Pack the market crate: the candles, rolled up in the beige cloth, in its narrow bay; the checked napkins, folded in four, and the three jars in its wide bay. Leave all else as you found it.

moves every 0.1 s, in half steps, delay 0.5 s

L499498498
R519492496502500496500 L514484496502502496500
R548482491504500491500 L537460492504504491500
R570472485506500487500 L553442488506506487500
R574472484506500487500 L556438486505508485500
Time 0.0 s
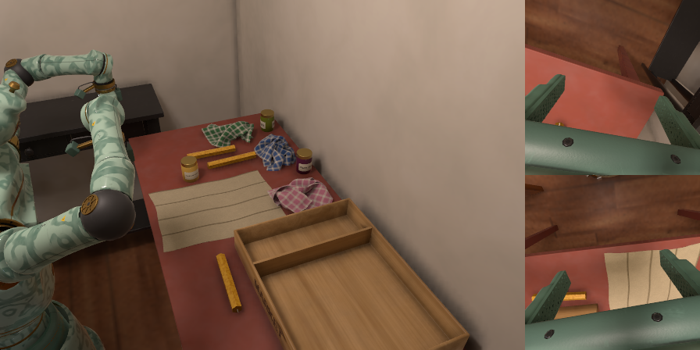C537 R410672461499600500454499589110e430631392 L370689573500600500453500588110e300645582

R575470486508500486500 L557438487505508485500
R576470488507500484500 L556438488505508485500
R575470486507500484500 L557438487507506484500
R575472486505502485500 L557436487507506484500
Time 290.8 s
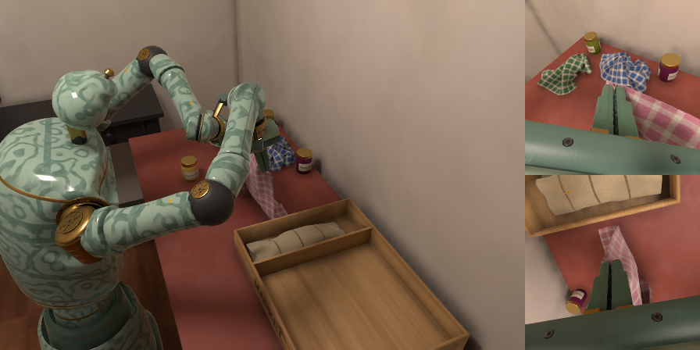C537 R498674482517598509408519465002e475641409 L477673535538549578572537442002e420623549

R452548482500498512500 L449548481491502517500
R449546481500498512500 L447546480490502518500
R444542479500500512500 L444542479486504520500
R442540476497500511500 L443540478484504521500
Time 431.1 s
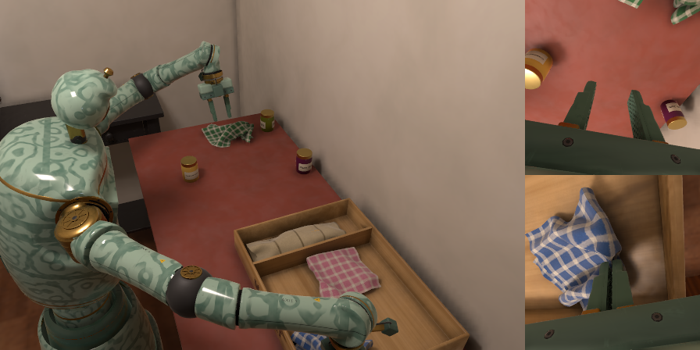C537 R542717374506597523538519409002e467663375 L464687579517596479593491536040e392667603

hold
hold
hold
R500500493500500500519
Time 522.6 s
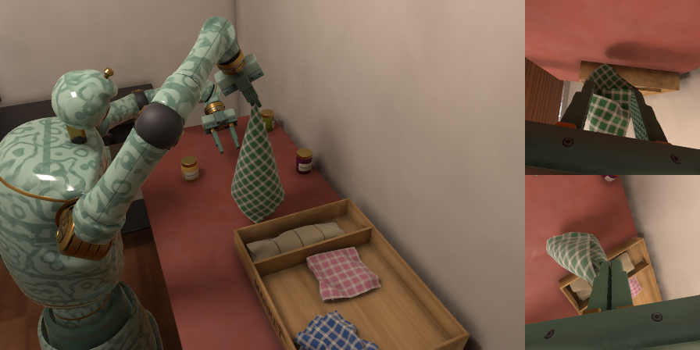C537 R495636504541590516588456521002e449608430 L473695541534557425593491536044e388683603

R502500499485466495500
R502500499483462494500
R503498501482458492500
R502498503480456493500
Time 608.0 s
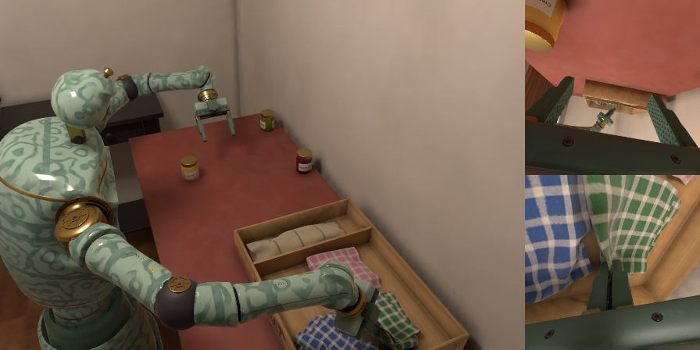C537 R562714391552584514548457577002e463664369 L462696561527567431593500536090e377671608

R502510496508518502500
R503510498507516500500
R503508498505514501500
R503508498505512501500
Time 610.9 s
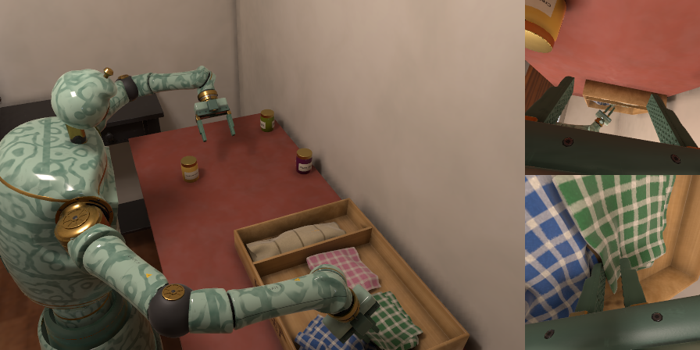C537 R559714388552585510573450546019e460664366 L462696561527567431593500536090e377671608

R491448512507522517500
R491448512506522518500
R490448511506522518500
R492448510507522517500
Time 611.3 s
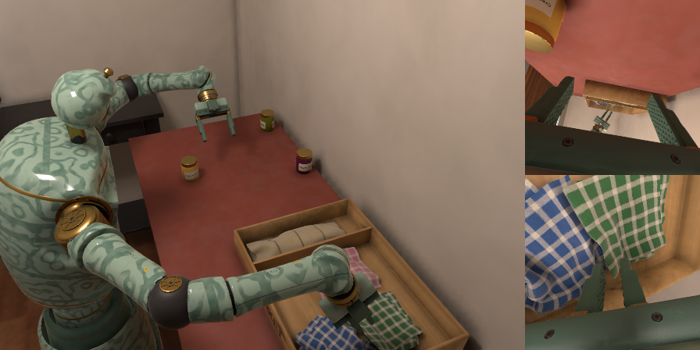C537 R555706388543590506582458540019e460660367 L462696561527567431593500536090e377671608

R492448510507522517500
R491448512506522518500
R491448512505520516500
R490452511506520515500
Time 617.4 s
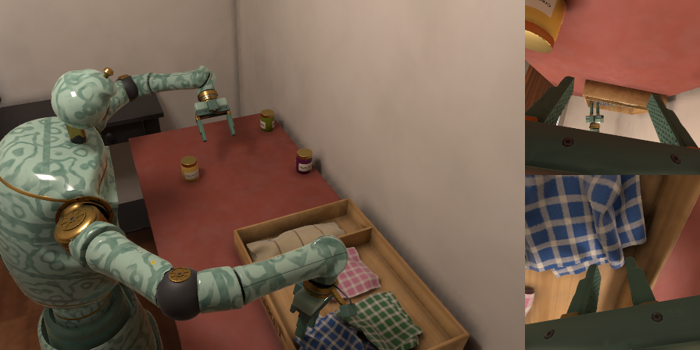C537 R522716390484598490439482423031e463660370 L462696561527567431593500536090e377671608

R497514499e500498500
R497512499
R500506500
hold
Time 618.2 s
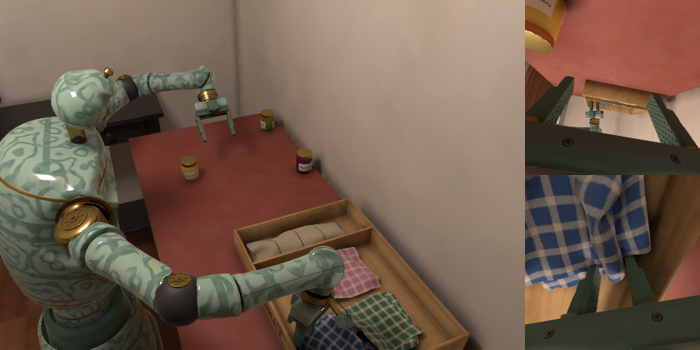C537 R521722389483598490438482423031e463661369 L462696561527567431593500536090e377671608

hold
R499500498500500500492
R499500498
R499500498500500500494
R498498501
R498498501500500500497
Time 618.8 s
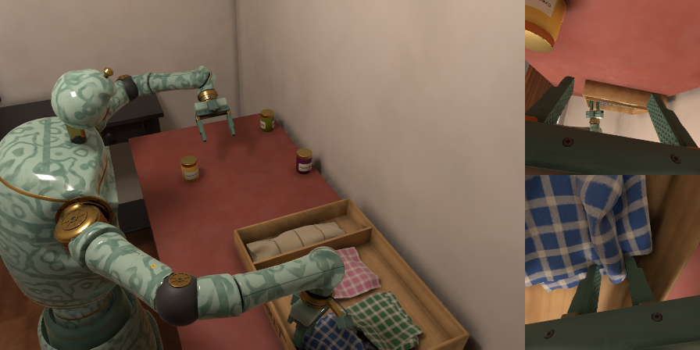C537 R521722389483598490438482423023e463661370 L462696561527567431593500536090e377671608

hold
R500498500500500500497
hold
hold
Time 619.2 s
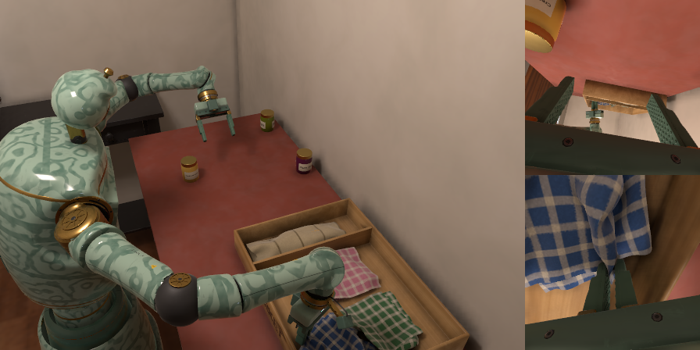C537 R521722389483598490438482423008e463661370 L462696561527567431593500536090e377671608

R499500498
hold
hold
hold
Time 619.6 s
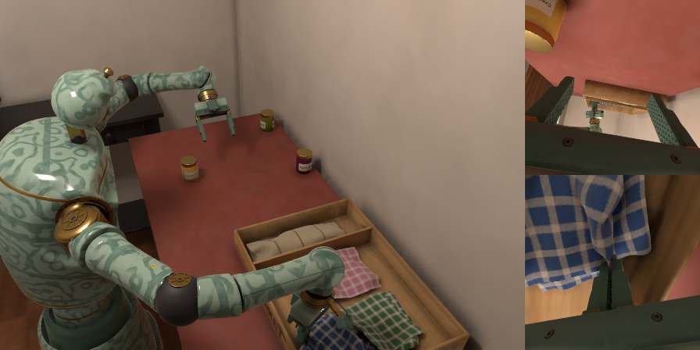C537 R521722389483598490438482423002e463661370 L462696561527567431593500536090e377671608

hold
R499482505501500495500
R501464509504500491500
R500454512506500490500
R500456512507500491500
R502456511507500491500
R503454512508500490500
R501454513509502488500
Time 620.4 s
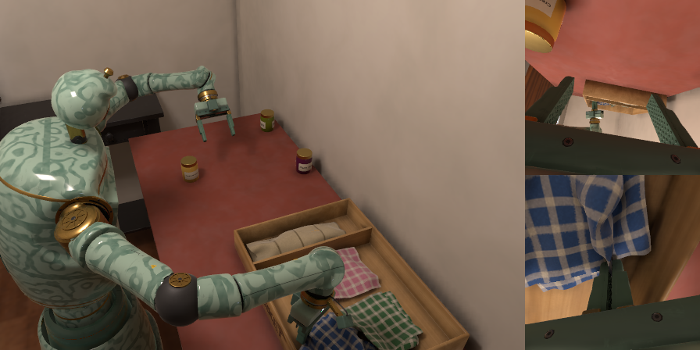C537 R522720390486599491438484423002e461660368 L462696561527567431593500536090e377671608

R502452515513502486500
R505448516514502485500
R503448517517502485500
R503448517517502485500
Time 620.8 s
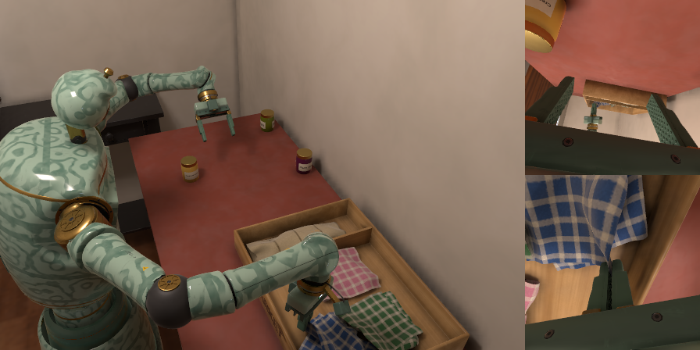C537 R522712392492600495437491423002e460659366 L462696561527567431593500536090e377671608

R503448517516502484500
R505448516514504485500
R503448517514504485500
R504446519517502485500
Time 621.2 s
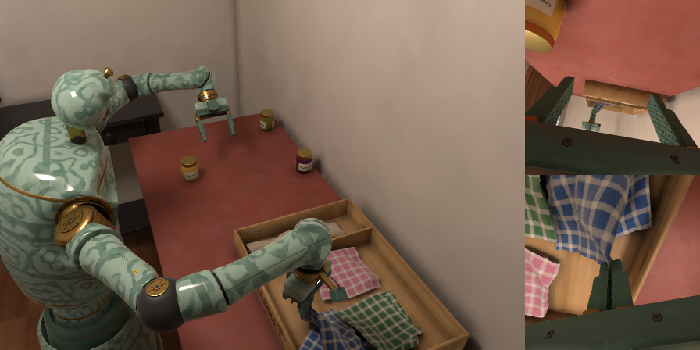C537 R523701395503600504436505423002e456657363 L462696561527567431593500536090e377671608

R503442521519502484500
R504438523520502483500
R504440523519502484500
R506440522519502484500
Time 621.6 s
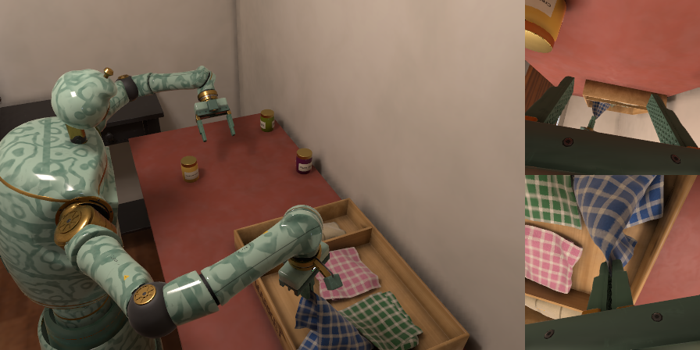C537 R524691398513598513436518426002e453657361 L462696561527567431593500536090e377671608

R506440522519502484500
R504440523519502484500
R504440523519502484500
R503440526519500484500
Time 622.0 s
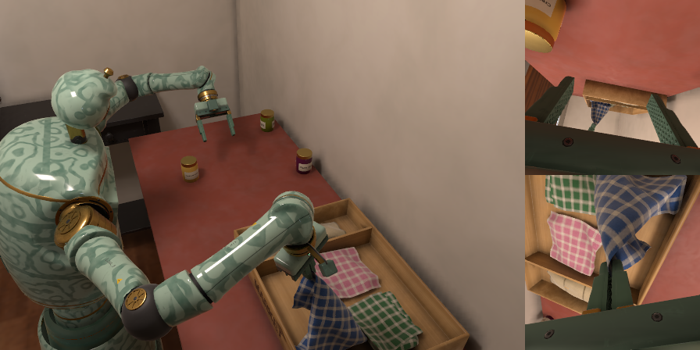C537 R525678403525593527438537431002e451656359 L462696561527567431593500536090e377671608

R504440527516500484500
R504442530515500486500
R503442533515500486500e501482506
R503442533515500486500e504484507
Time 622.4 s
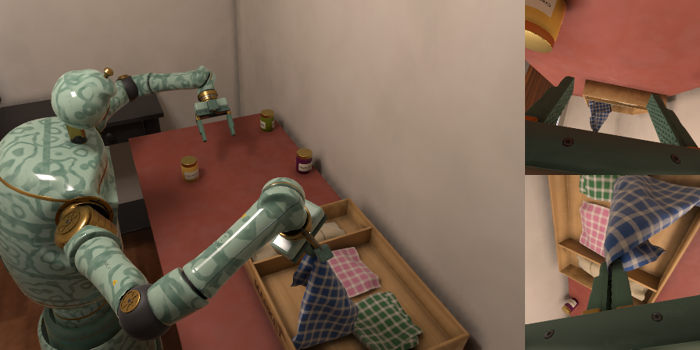C537 R526666408535586538442551437002e450655359 L462696561527567431593500536090e377671608

R504440530514500485500e504488507
R503444529515500486500
R502444531515500486500
R498450536512500488500
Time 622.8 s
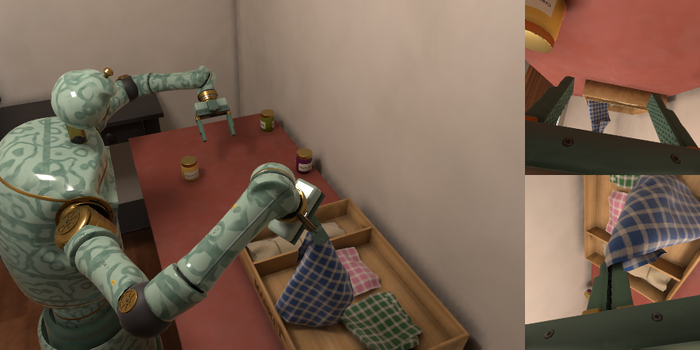C537 R527654414544577547447564444002e451653360 L462696561527567431593500536090e377671608

R494458541508500490500
R490462543508500493500
R490462543508500493500
R491462544508500493500
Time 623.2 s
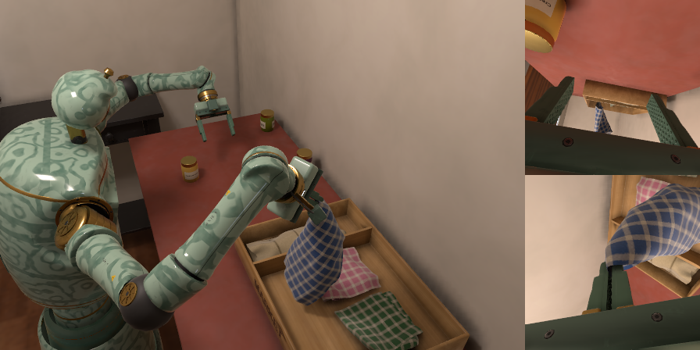C537 R527642420551567554454574451002e452651361 L462696561527567431593500536090e377671608

R490466543508500493500
R492478526
hold
R499498498
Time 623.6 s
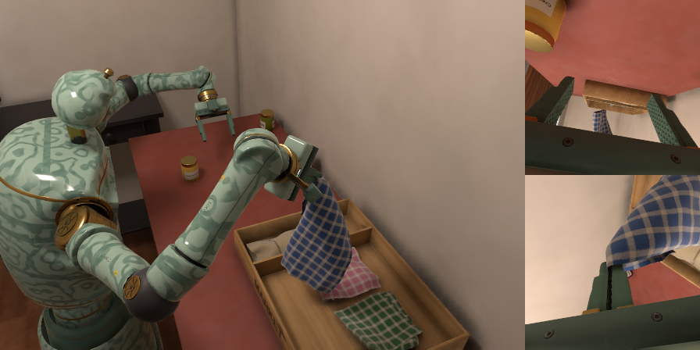C537 R527633428554561558458580456002e454648364 L462696561527567431593500536090e377671608

hold
hold
hold
hold
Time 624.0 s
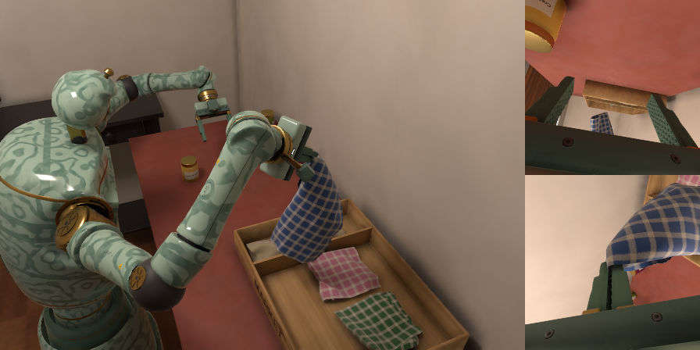C537 R525628436557556560461583459002e456646366 L462696561527567431593500536090e377671608

hold
hold
hold
hold
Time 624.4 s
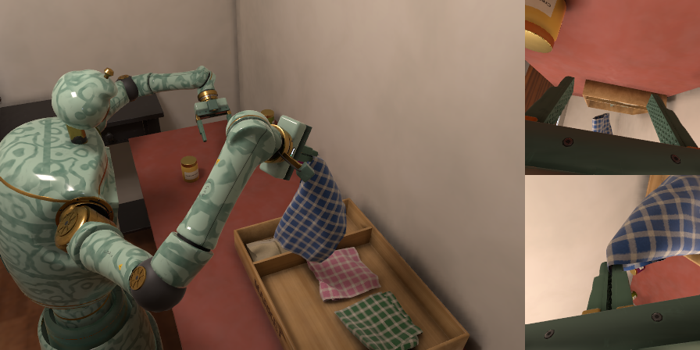C537 R525628435556556560461583459002e456646366 L462696561527567431593500536090e377671608

hold
hold
hold
hold
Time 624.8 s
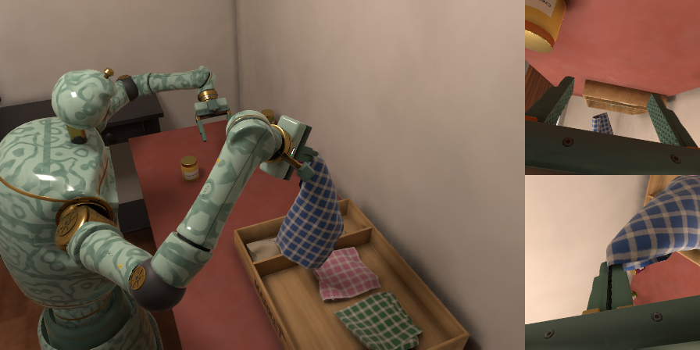C537 R525628435556556560461583459002e456646366 L462696561527567431593500536090e377671608

hold
hold
hold
hold
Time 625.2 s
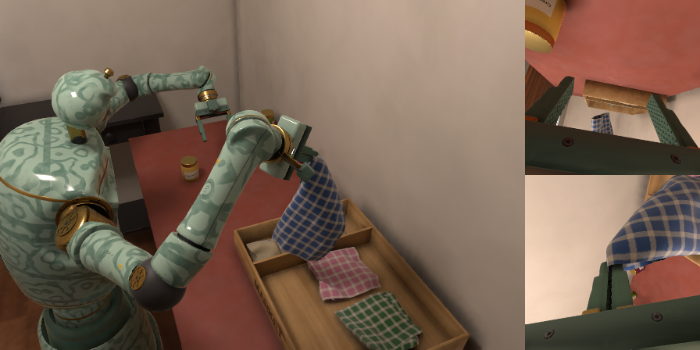C537 R525628435556556560461583459002e456646366 L462696561527567431593500536090e377671608

hold
hold
hold
hold
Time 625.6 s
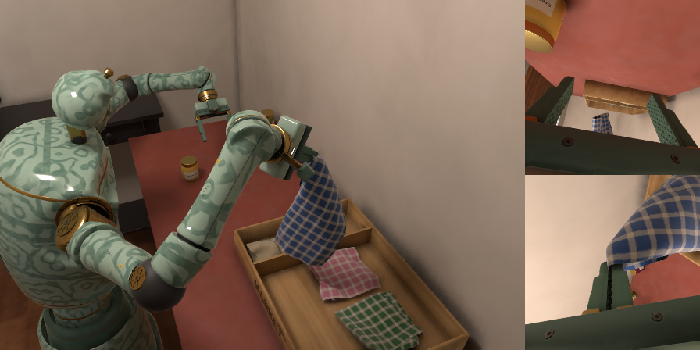C537 R525628435556556560461583459002e456646366 L462696561527567431593500536090e377671608

hold
hold
hold
hold
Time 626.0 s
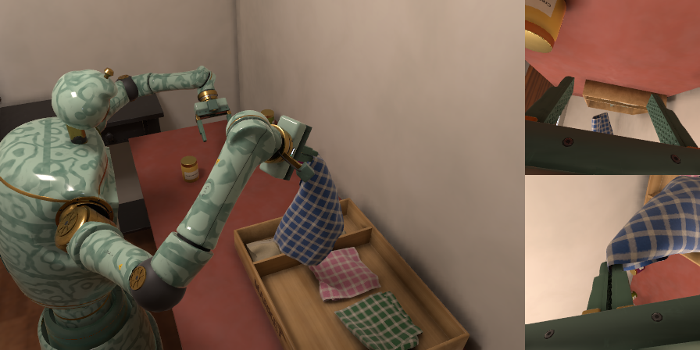C537 R525628435556556560461583459002e456646366 L462696561527567431593500536090e377671608

hold
hold
hold
hold
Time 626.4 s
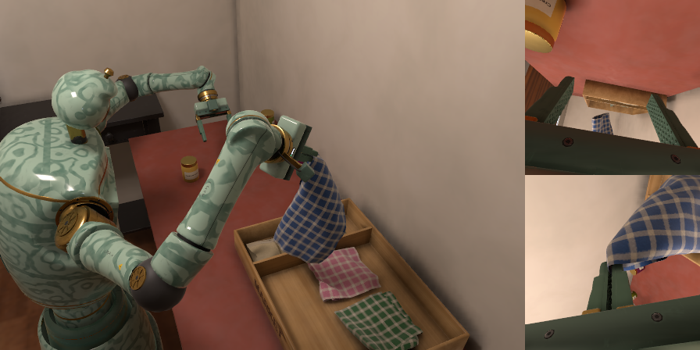C537 R525628435556556560461583459002e456646366 L462696561527567431593500536090e377671608

hold
R495496512509508507500
R492494526516516516500
R488494535520518518500
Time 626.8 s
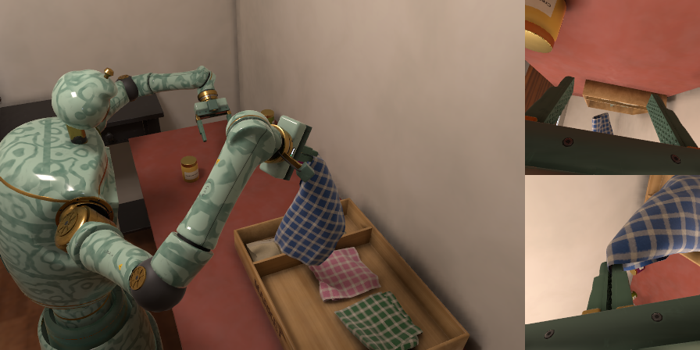C537 R525628435556556560461583459002e456646366 L462696561527567431593500536090e377671608

R488494535521518520500
R489494532519520521500
R488494530519520521500
R489494532518520519500
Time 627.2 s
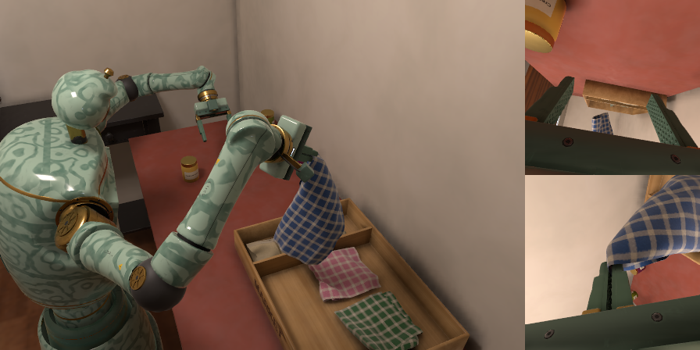C537 R525627437557556560457583464002e456646367 L462696561527567431593500536090e377671608

R489496532521518520500e503488510
R489496532521518520500e504488511
R486494531521520520500
R488496535518518519500
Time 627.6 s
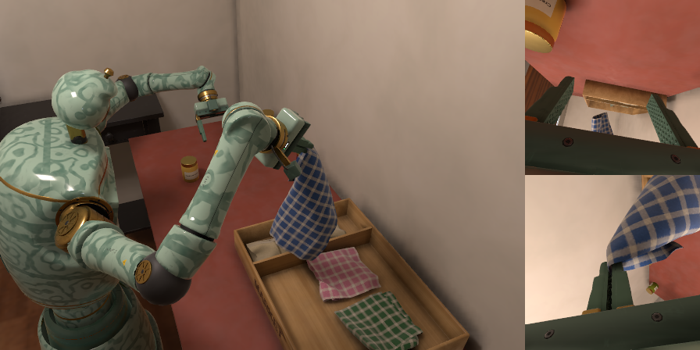C537 R523627444557556560441579482002e458645370 L462696561527567431593500536090e377671608

R488498539518518519500
R487500540518518519500
R485500541519516517500
R485500541519516517500
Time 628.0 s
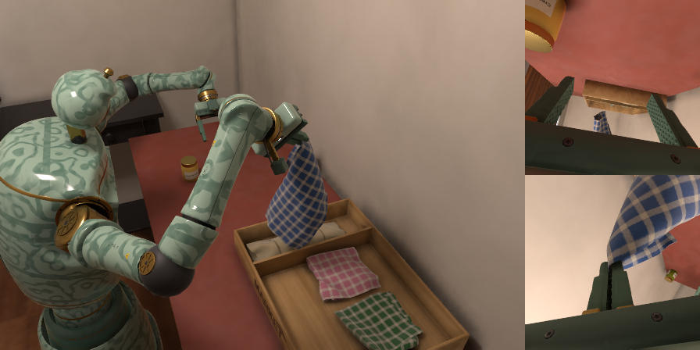C537 R521626450556556561430571500002e459643371 L462696561527567431593500536090e377671608

R487500540519516517500
R487500540517516518500
R487500540517516518500
R485500541520518518500
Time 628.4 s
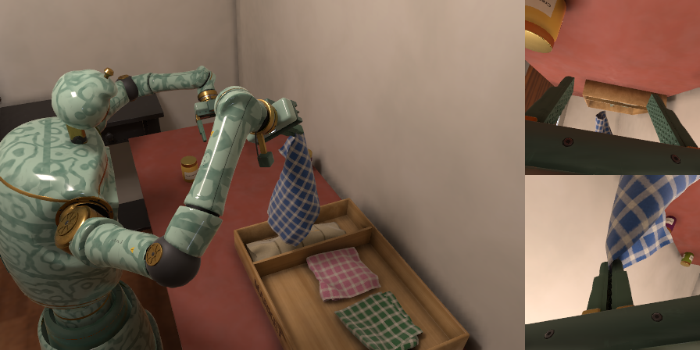C537 R518626459557556561421558521002e462641376 L462696561527567431593500536090e377671608

R485500541519518517500
R487504538515514514500
R488506535512510512500
R487508533511508510500
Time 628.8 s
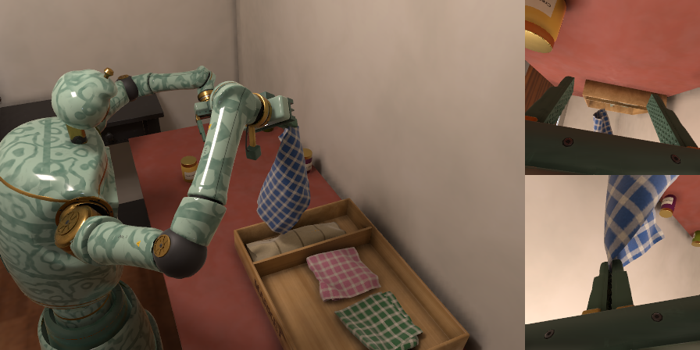C537 R516626467557555561418544537002e464640381 L462696561527567431593500536090e377671608

R485508534511508510500e514506524
R486508536512510509500e532534544
R488508535512510509500e544556563 Le500502500
R490510534511510510500e542562568
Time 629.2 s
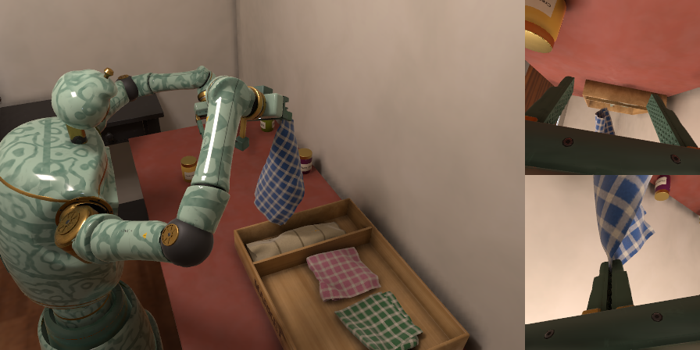C537 R513627476557555561419529550002e467639386 L462696561527567431593500536090e377671608

R488508535511510510500e533554569
R485508534511510510500e525546566
R488506530511510510500e518540563
R492504518e510524541
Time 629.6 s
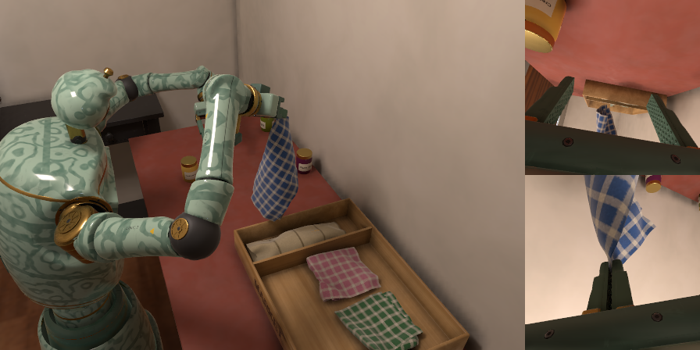C537 R511628482557554562420520557002e470642391 L462696561527567431593500536090e377671608

R498502508504502502500
hold
hold
hold
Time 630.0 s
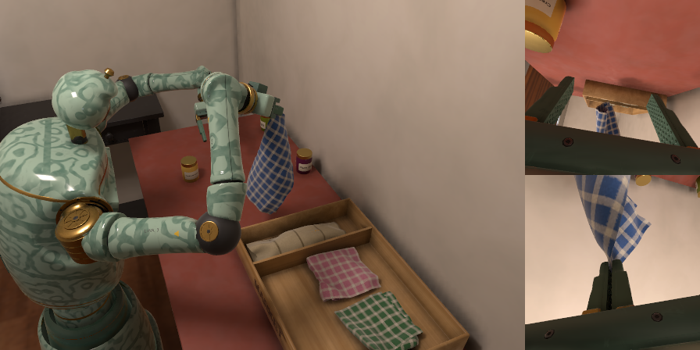C537 R509631489557553562423510563002e478653405 L462696561527567431593500536090e377672608

hold
hold
R498498501499500498500
hold
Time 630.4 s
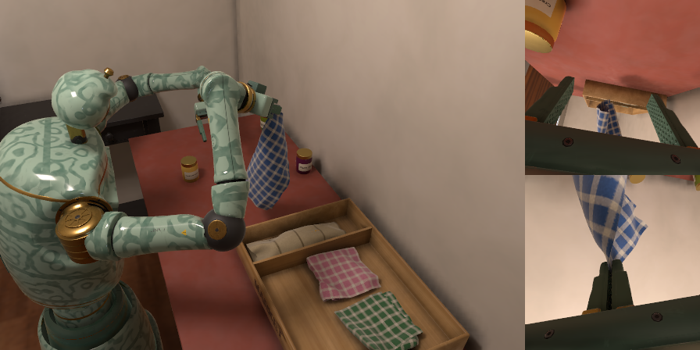C537 R508631492557553562424505565002e479657410 L462696561527567431593500536090e377672608

hold
hold
hold
hold
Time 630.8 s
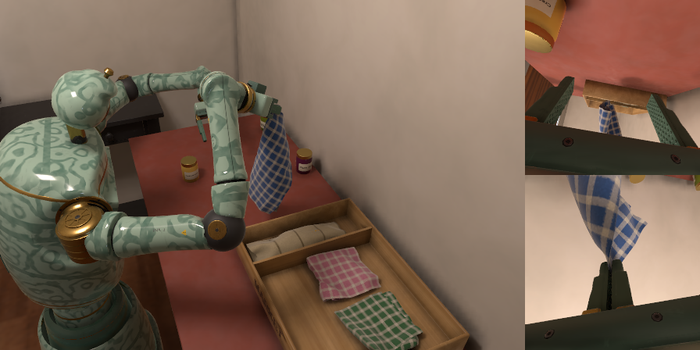C537 R508631492557553562424505565002e479657410 L462696561527567431593500536090e377672608

hold
hold
hold
hold
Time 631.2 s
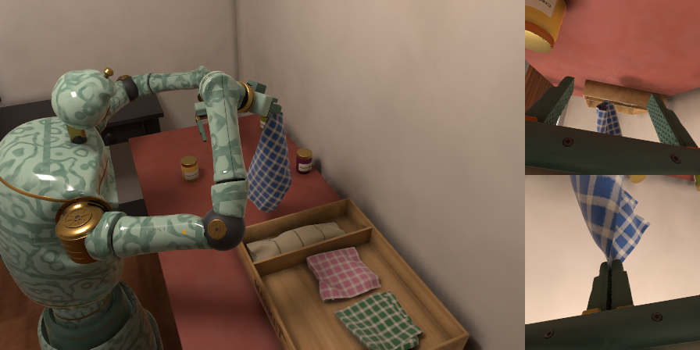C537 R508631492558553562424506565002e479657410 L462696561527567431593500536090e377672608

hold
hold
hold
hold
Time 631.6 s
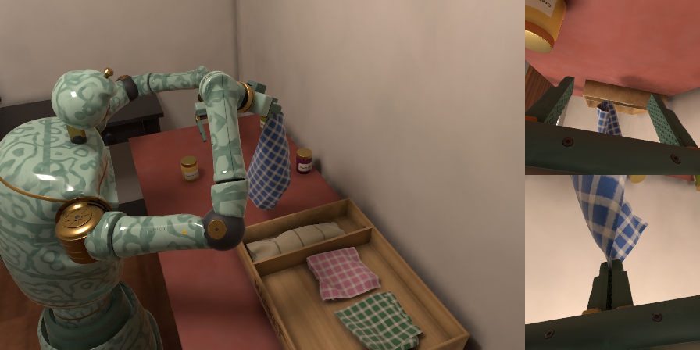C537 R508631492558553562424506565002e479657410 L462696561527567431593500536090e377672608

hold
hold
hold
hold
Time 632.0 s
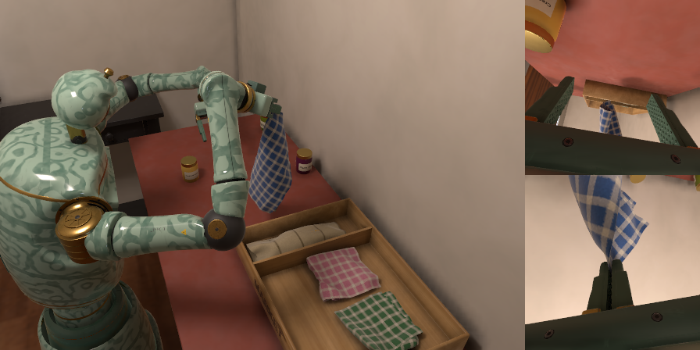C537 R508631492558553562424506565002e479657410 L462696561527567431593500536090e377672608

hold
hold
hold
hold
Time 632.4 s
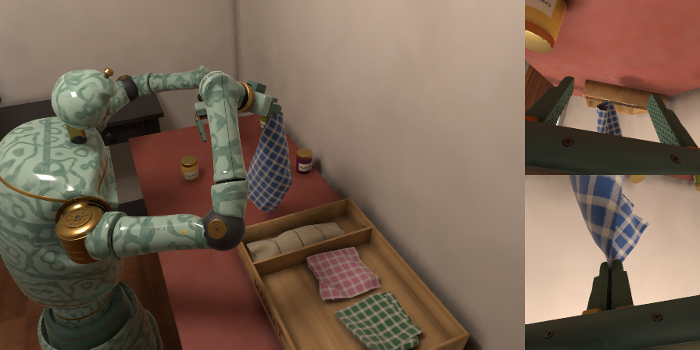C537 R508631492558553562424506565002e479657410 L462696561527567431593500536090e377672608

hold
hold
hold
hold
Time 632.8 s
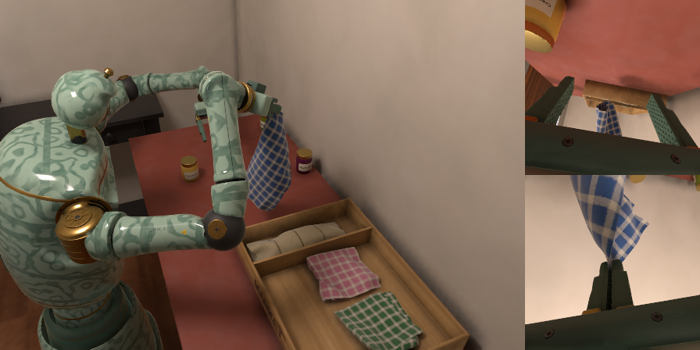C537 R508631492558553562424506565002e479657410 L462696561527567431593500536090e377672608

hold
hold
hold
hold
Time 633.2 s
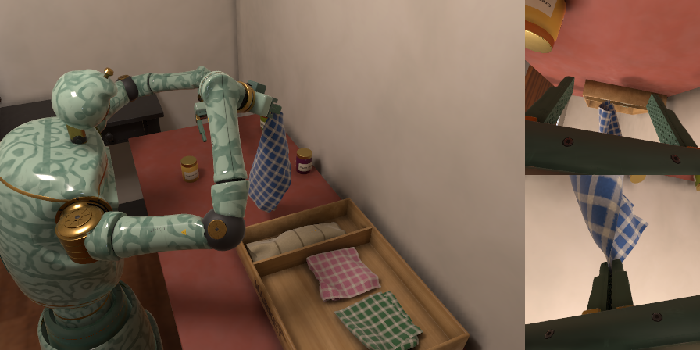C537 R508631492558553562424506565002e479657410 L462696561527567431593500536090e377672608

hold
hold
R505510509498500501500 L494490510504502502492
R512522521 L490482522506502503500
